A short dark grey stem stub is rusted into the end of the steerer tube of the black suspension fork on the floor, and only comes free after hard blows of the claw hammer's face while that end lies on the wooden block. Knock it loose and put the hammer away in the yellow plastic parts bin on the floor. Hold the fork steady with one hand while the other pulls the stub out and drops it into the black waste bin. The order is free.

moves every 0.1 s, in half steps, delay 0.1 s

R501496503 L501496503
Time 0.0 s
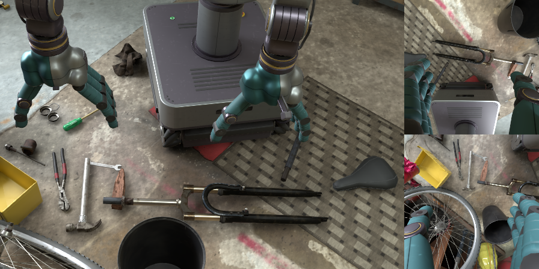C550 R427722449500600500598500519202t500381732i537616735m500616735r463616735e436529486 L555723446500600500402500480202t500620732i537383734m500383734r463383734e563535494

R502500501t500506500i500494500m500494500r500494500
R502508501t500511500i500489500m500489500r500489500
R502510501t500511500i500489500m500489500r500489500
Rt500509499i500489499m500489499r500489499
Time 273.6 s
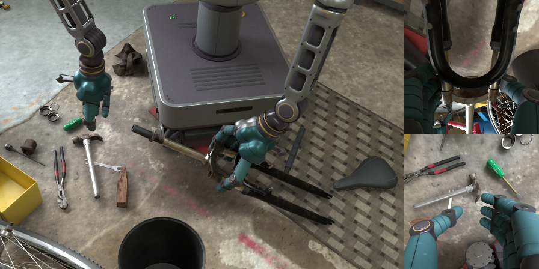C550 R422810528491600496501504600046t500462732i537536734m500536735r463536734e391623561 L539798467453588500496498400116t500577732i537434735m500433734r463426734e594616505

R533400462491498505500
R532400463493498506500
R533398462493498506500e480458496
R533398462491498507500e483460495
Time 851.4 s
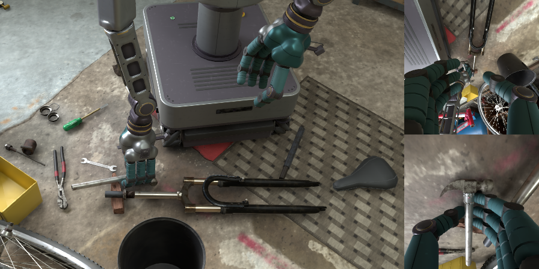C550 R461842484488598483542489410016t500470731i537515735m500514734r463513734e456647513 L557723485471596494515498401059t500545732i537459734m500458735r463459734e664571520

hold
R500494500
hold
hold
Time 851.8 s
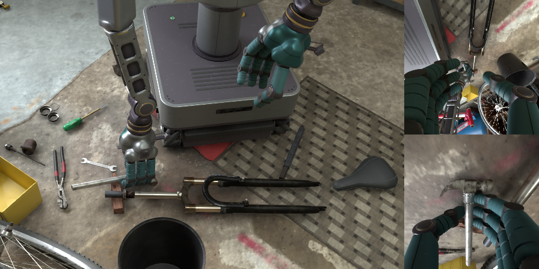C550 R461842484489598483542489410016t500470731i537515735m500514734r463513734e456647512 L557723485471596494515498401059t500545732i537459734m500458735r463459734e664571520

hold
R500492500500500500500
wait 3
R500498500t500516495i500491496m500491497r500493498
Rt500507498i500496498m500496498r500497499
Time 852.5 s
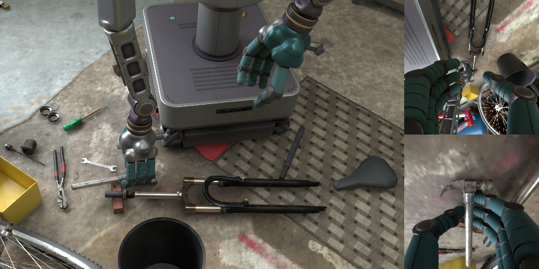C550 R461842484489598483542489410016t500470731i537515735m500514734r463513734e456647512 L557723485471596494515498401059t500545732i537459734m500458735r463459734e664571520

Rt500499500i500501500m500501500r500500499
Rt500499500r500501500
Rt500498500i500502500m500502500r500502500
Rt500498500i500502500m500502500r500502500
Rt500498500i500503500m500503500r500503500
Rt500498500i500502500m500502500
R499496502r500501500
R498500504i500506500m500506500r500506500
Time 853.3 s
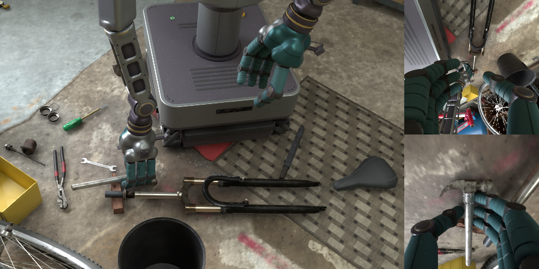C550 R461842483489598483542489410024t500466731i537519735m500518735r463517734e456647512 L557723485471596494515498401059t500545732i537459734m500458735r463459734e664571520

R498504506499500502500t500501500i500508500m500509500r500509500
R498504506t500502500i500507500m500508500
Rt500499500
Rt500504501
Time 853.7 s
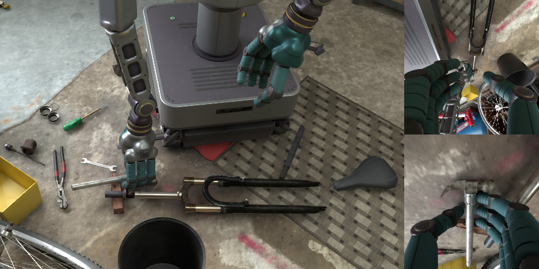C550 R460843484488598483542489410031t500466731i537524734m500525735r463524734e457648513 L557723485471596494515498401059t500545732i537459734m500458735r463459734e664571520

hold
hold
Rt500501500i500501500m500499500
Rt500502500m500501500r500501500
Rt500505500i500496500m500496500r500497500
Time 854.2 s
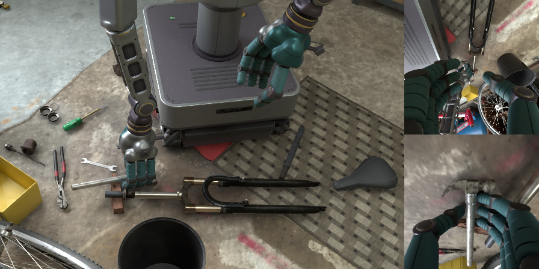C550 R460843485488598483542490410030t500468732i537526735m500526735r463526734e457648513 L557723485471596494515498401059t500545732i537459734m500458735r463459734e664571520

Ri500495500m500494500r500495500
Rt500506500
Rt500506500i500495500m500494500r500495500
Rt500501500i500495500m500494500r500495500
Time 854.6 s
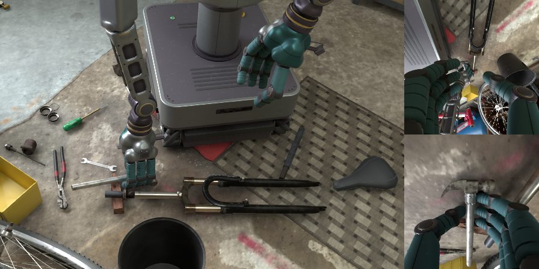C550 R460843484488598483542490410022t500471732i537523735m500522735r463522734e457648512 L557723485471596494515498401059t500545732i537459734m500458735r463459734e664571520

Rt500500499i500494500m500494500r500495500
Ri500494499m500494499r500495500
Ri500493499m500499499r500495500
R499502502499498502500i500493499r500495500
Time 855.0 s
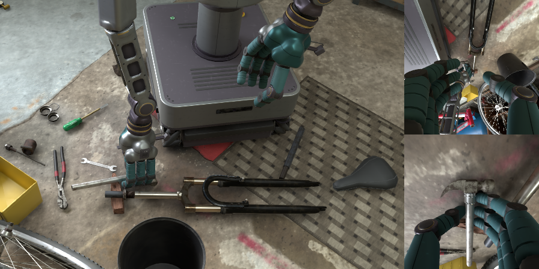C550 R461842484488598483542489410017t500471733i537521735m500516735r463517734e456648513 L557723485471596494515498401059t500545732i537459734m500458735r463459734e664571520

Rr500495500
Ri500493499r500501500
Rt500502499i500493499
hold
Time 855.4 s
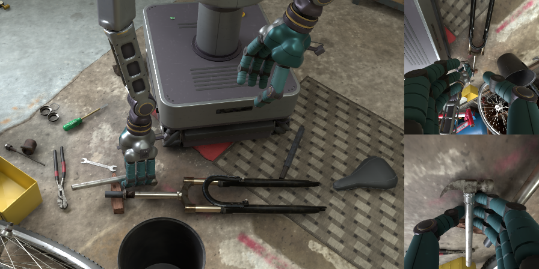C550 R461842484489598482542489410018t500469732i537520735m500516734r463514735e456648513 L557723485471596494515498401059t500545732i537459734m500458735r463459734e664571520

Ri500492499
Rt500502500
Rt500501500i500492499
Ri500492499
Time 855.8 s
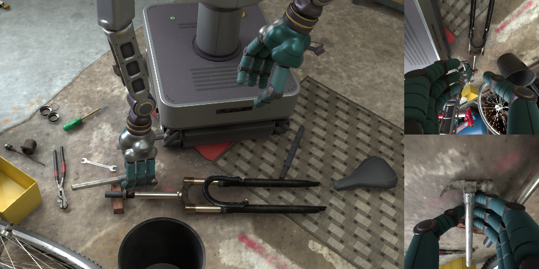C550 R461842483489598482542488410019t500469732i537519736m500516734r463516735e455648513 L557723485471596494515498401059t500545732i537459734m500458735r463459734e664571520

Ri500491498
Rt500503499i500495498r500499500
Rt500510497i500492497m500497499r500495498
Rt500517494i500488496m500493498r500492497
Rt500521492i500485495m500491497r500490496
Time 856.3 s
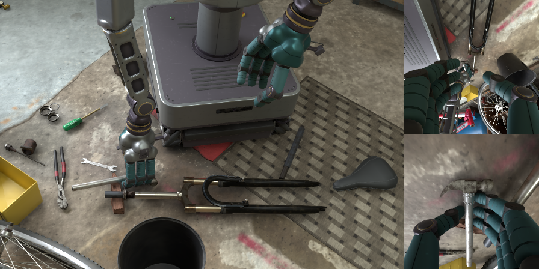C550 R461842483490598482542488410017t500470732i537518736m500516734r463514734e455648513 L557723485471596494515498401059t500545732i537459734m500458735r463459734e664571520

Rm500491496
Ri500485495m500490496r500490496
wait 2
R497498507m500490496
R498494506
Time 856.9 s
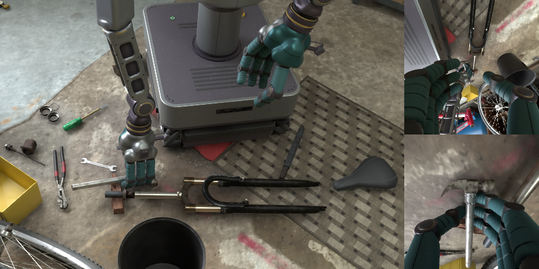C550 R461842483490598482542488410015t500473732i537517736m500516734r463514734e455648514 L557723485471596494515498401059t500545732i537459734m500458735r463459734e664571520

R498490504
R499484502
R500478500
R502476501
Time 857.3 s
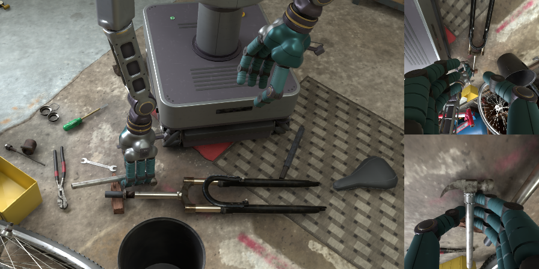C550 R460841484488598482543489410015t500472732i537515736m500515734r463514734e455647513 L557723485471596494515498401059t500545732i537459734m500458735r463459734e664571520

R502476501
R502472501
R498476499
hold
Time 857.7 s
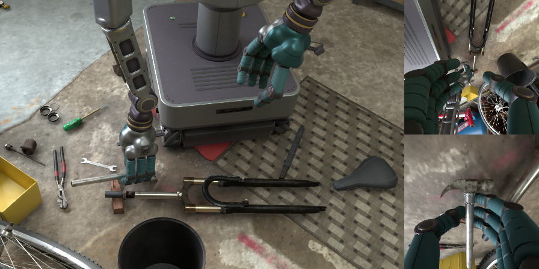C550 R461837484487598482543489410015t500472732i537515736m500515734r463514734e453644510 L557723485471596494515498401059t500545732i537459734m500458735r463459734e664571520

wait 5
R499494502
hold
hold
R500494500
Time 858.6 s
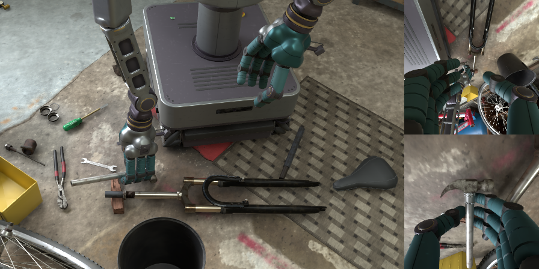C550 R460837484488598482543489410015t500472732i537515736m500515734r463514734e453643509 L557723485471596494515498401059t500545732i537459734m500458735r463459734e664571520

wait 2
R499468502499506497500
R499446502498514495500
R501436498498520495500e443456487
R504446500499522493500e451466493
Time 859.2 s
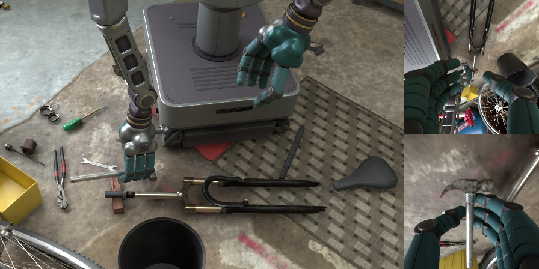C550 R460832484488598482539488409015t500472732i537515736m500515734r463514734e448639508 L557723484471596494515498401059t500545732i537459734m500458735r463459734e664571520

R503462499499526491500e457482504
R503476499497530490500e463494515
R503486499496532490500e469504522
R506488500496532490500e470508525
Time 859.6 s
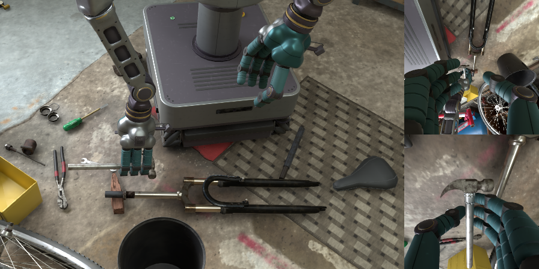C550 R460825484489598483521485403015t500472732i537515736m500515734r463514734e438634508 L557723485471596494515498401059t500545732i537459734m500458735r463459734e664571520

R503488499495532491500
R503486499496532490500
R503486499496532490500
R501488498495532491500
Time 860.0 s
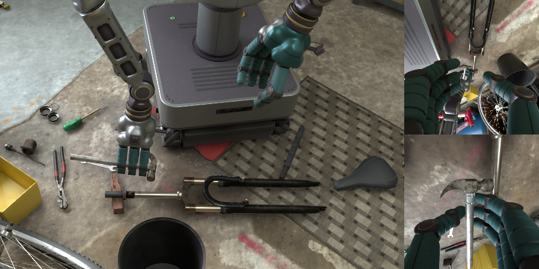C550 R462824484490598483497482402015t500472732i537515736m500515734r463514734e433635513 L557723485471596494515498401059t500545732i537459734m500458735r463459734e664571520

R504488500495532491500
R504488500495532491500
R504488500495532491500e470518542
R503490499493532491500e470520546
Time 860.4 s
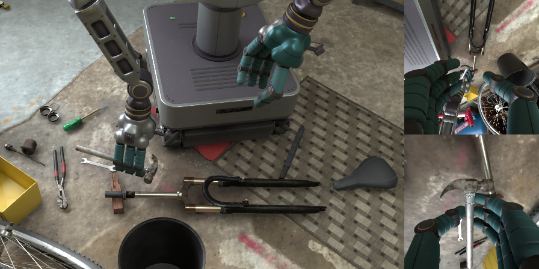C550 R462823484492598482473481406015t500472732i537515736m500515734r463514734e428636519 L557723485471596494515498401059t500545732i537459734m500458735r463459734e664571520

R502490501494532489500e474520543
R503490497494532489500e479520541
R505492498495532491500
R506494496495532491500
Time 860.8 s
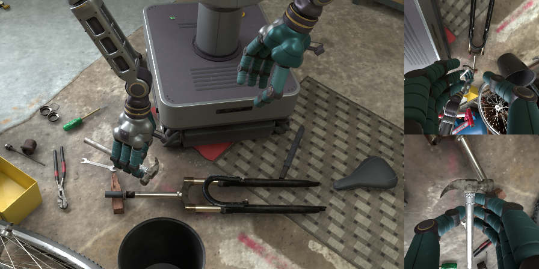C550 R463822483493598481451480415015t500472732i537515736m500515734r463514734e422639527 L557723485471596494515498401059t500545732i537459734m500458735r463459734e664571520

R504496495493530491500
R504498495493530491500
R506498496493532491500
R504496495495534491500e496530546
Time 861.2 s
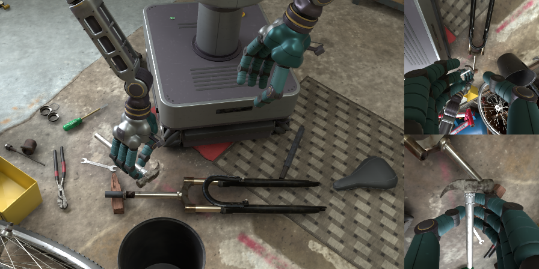C550 R464823482494598480432481429015t500472732i537515736m500515734r463514734e421643534 L557723485471596494515498401059t500545732i537459734m500458735r463459734e664571520

R504496495494532493500
R506498496495532491500
R507498494493532491500e505520526
R505498493492532493500e505512513
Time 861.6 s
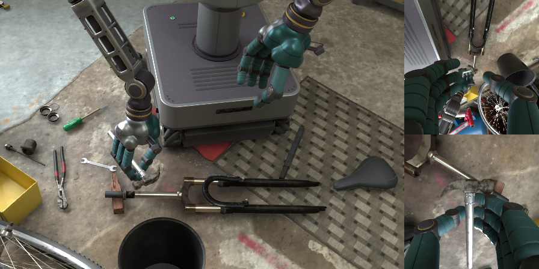C550 R465824482495598479416484447015t500472732i537515736m500515734r463514734e420648541 L557723485471596494515498401059t500545732i537459734m500458735r463459734e664571520

R508496497492530493500e507508505
R505498498495530491500e506508502
R503506497494526493500e513510501
R503516497496518494500
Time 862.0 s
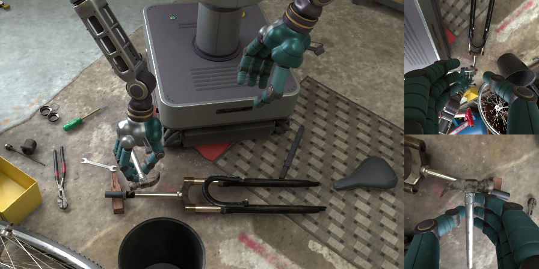C550 R466825480495597477406488468015t500472732i537515736m500515734r463514734e422649543 L557723484471596494515498401059t500545732i537459734m500458735r463459734e664571520

R506520500497508497500e525516493
R502518501e523514486
R502508501e515510489
Re507504494
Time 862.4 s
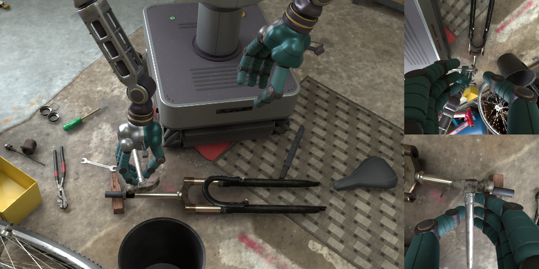C550 R467830480495597476403490477015t500472732i537515736m500515734r463514734e426652542 L557723485471596494515498401059t500545732i537459734m500458735r463459734e664571520

hold
hold
hold
R510500502e510506491
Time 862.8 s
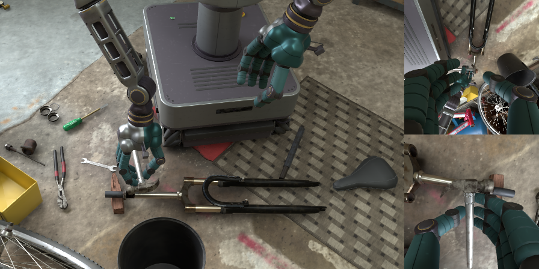C550 R466831480495597476403489477015t500472732i537515736m500515734r463514734e427652541 L557723485471596494515498401059t500545732i537459734m500458735r463459734e664571520

R516506502e519510484
R514510502e523508481
R504506500e519508484
R497504501t500518494m500489496e515506489
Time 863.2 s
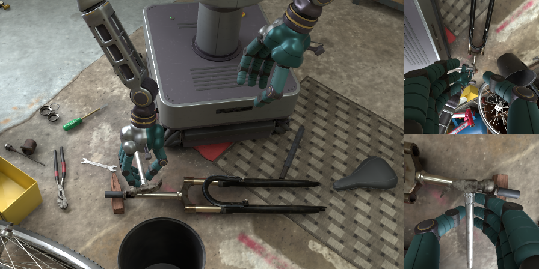C550 R469833480495597476403490476015t500472732i537515736m500515734r463514734e430653539 L557723485471596494515498401059t500545732i537459734m500458735r463459734e664571520

R501502503e511508494
R500502500
R500502500
R500502500
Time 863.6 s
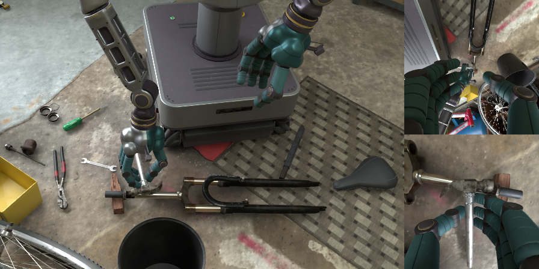C550 R469835480495597476403489477015t500471732i537514735m500514734r463513734e432654538 L557723485471596494515498401059t500545732i537459734m500458735r463459734e664571520

R499502502t500519493i500490496m500491497
R499504502e515508491
R499506502e517506485
R500508500e521504480
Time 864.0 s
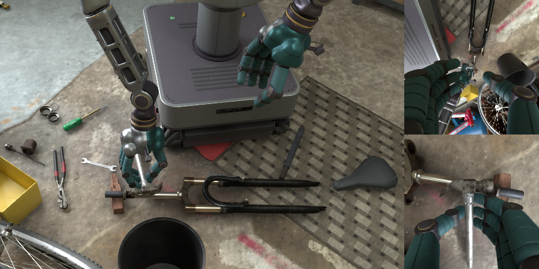C550 R469836480495597476403489477014t500471732i537513735m500513733r463513734e433654537 L557723485471596494515498401059t500545732i537459734m500458735r463459734e664571520

R499508502e521504480
R500502500t500517494i500491496m500491496r500491497e519502480
R499498502i500491497m500491497r500492498e515500480
R502496501i500492497m500492497r500493498e511502485
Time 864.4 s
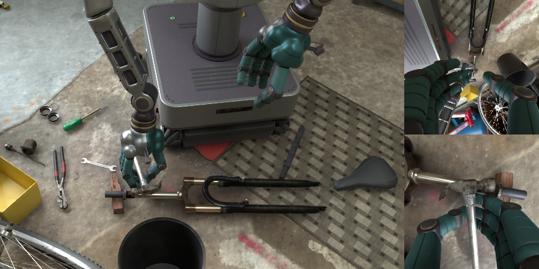C550 R468838480495597475403489477000t500482729i537508733m500509732r463508732e436654535 L557723484471596494515498401059t500545732i537459734m500458735r463459734e664571520

Ri500492497m500495499e506502490
Rt500509497r500494498
hold
Rm500495498
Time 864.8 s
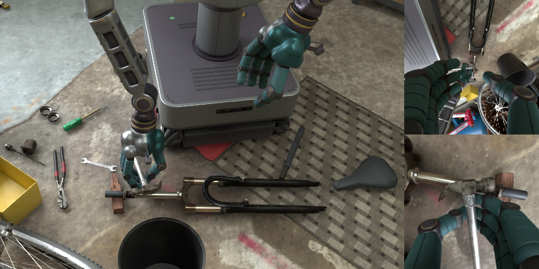C550 R468839480495597475403489477000t500483729i537506733m500507732r463505732e437654533 L557723485471596494515498401059t500545732i537459734m500458735r463459734e664571520

Rt500510497i500493498r500494498
hold
Rm500494498
Rt500510496i500492497r500493498
R500492500t500511496m500493498
R500486500i500492497
R501480503
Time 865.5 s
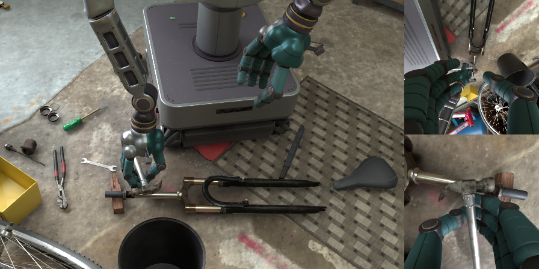C550 R468839480495597476403489477000t500483729i537505733m500507733r463504733e437654533 L557723485471596494515498401059t500545732i537459734m500458735r463459734e664571520

R501474503t500513494m500493497
R500470500t500513494i500493497m500492497
R496464498
R499458502
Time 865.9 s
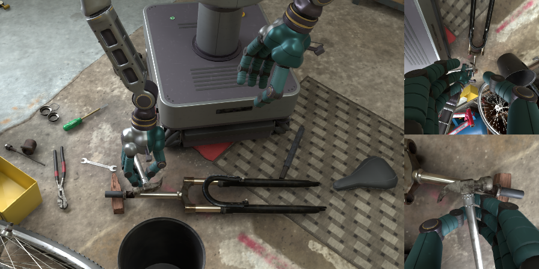C550 R469835480495597476403489477000t500485729i537503733m500508733r463501732e433651532 L557723485471596494515498401059t500545732i537459734m500458735r463459734e664571520

R494452504
R490450503503502499500
R481452503505504498500
R476458501509506495500e470462479
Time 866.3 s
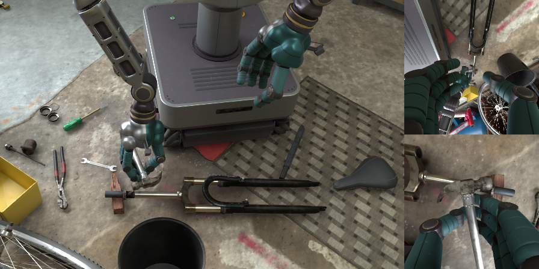C550 R468827481495597476403489477000t500485729i537503733m500508733r463501732e426645531 L557723485471596494515498401059t500545732i537459734m500458735r463459734e664571520

R467462502511508494500e472458473
R467466502512508492500e480458464
R471470501511508494500
R483478499
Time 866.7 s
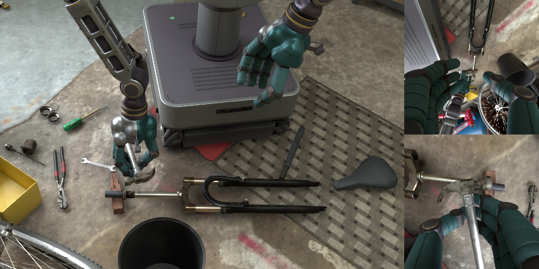C550 R462820481497598482402494481000t500485729i537503733m500508733r463501732e420637527 L557723485471596494515498401059t500545732i537459734m500458735r463459734e664571520

R492486499
hold
R500494500500500500500
hold
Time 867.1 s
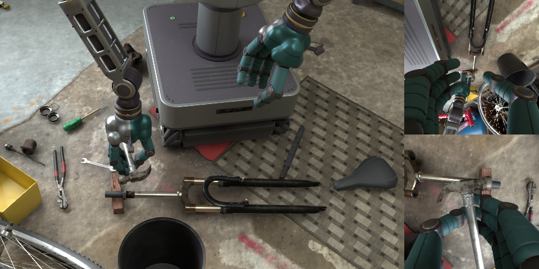C550 R459818481498599486401496483000t500485729i537503733m500508734r463501732e419633523 L557723485471596494515498401059t500545732i537459734m500458735r463459734e664571520

hold
R496490500499502493500
R491486501499504487500
R485484500499506482500
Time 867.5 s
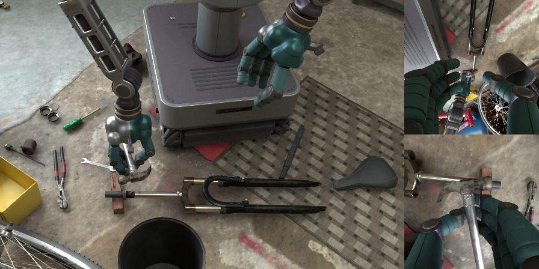C550 R460818481500599486401497484000t500485729i537503733m500508734r463501732e419633523 L557723485471596494515498401059t500545732i537459734m500458735r463459734e664571520

R488484502499506480500m500491497
R484484502499506480500
R484484502499506480500
R486486503499506480500t500513495
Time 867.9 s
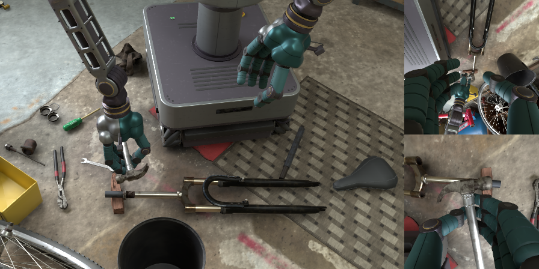C550 R457817481512598485401510488000t500485729i537503733m500508734r463501732e414629524 L557723485471596494515498401059t500545732i537459734m500458735r463459734e664571520

R486486503499506480500
R486486503499506482500i500493497
R485484500499506482500m500490496r500496498
R485484500501506483500t500513494r500496499
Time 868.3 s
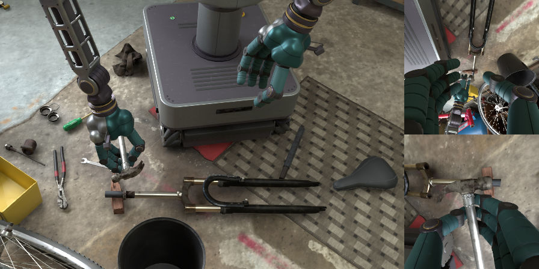C550 R455815481524596484403523492000t500486730i537503733m500508734r463501732e414625521 L557723484471596494515498401059t500545732i537459734m500458735r463459734e664571520

R486484498501506483500e529494462
R487486501501506483500i500492497e527502472
R487486501499506482500
R487486501499506482500
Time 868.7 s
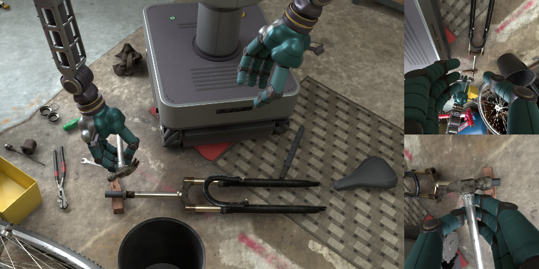C550 R453813480536592482407536497000t500486730i537503733m500508734r463500732e418624516 L557723484471596494515498401059t500545732i537459734m500458735r463459734e664571520

R487486501500506485500m500489496
R488488502499504487500
R491490501499504491500
R497492503498502495500
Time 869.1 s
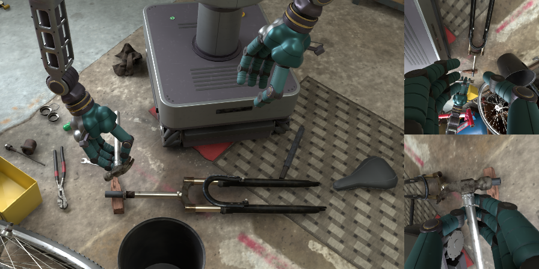C550 R451811480546586480412547500000t500486730i537502734m500508734r463500732e419626517 L557723485471596494515498401059t500545732i537459734m500458735r463459734e664571520

Rt500513494
hold
hold
hold
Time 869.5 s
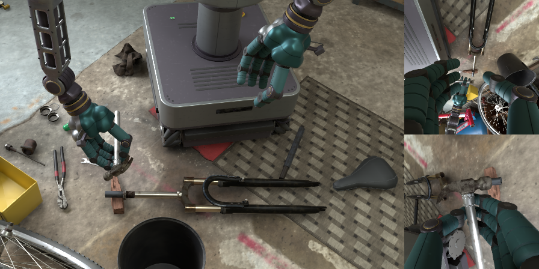C550 R450811480548585479413550501000t500486730i537502734m500508734r463499732e419628518 L557723485471596494515498401059t500545732i537459734m500458735r463459734e664571520

R500474500 L492500494506494502500t500497500i500502501m500504500r500502501
R503456499 L481504488510486506500t500495500i500504501m500506500r500504501
R503442497 L469508481516478509500t500495500i500505500r500505500
R507442499 L462512476518472509500t500495500i500506500m500506500r500506500
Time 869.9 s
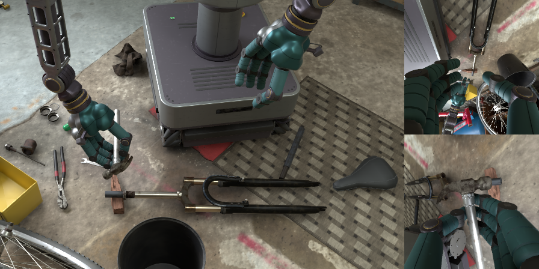C550 R450808480548585479413549501000t500486730i537502734m500509734r463500732e416623517 L555723483470595496519502402054t500543732i537460735m500461735r463460735e663572519

R504440500 L458512472520470510500t500495500i500506500m500506500r500506500
R504440500 L458512472520470510500t500495500i500506500m500506500r500506500
R504440500 L459512473519470512500t500495500i500506500m500506500r500506500e482556497
R509442499 L459512473519470512500t500495500i500506500m500506500r500506500e486560503
